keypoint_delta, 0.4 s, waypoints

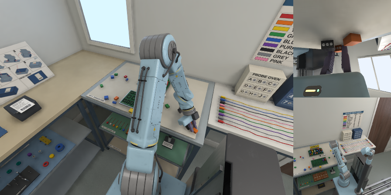R 260 602 407, 37 80 -47, 79 0 62, 18. Base. Head -63 43. Camera 626, 0 68 73, 100 0 0

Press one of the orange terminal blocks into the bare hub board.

R496472508510499508480501486
